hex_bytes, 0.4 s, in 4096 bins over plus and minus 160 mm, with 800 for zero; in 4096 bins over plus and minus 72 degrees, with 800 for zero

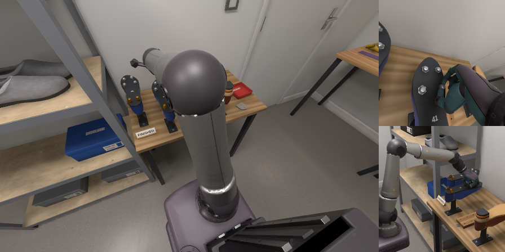R -117 459 600, -1 100 -1, 22 1 98, 5, tips 19 33 106, 18 61 108, 7 45 63, -10 42 56, -22 42 51. Base. Camera 627, 0 79 61, 100 0 0

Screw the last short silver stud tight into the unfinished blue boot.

8037F47F480180296DEEF8027958317E58A3846800800800801809800800800800800800800
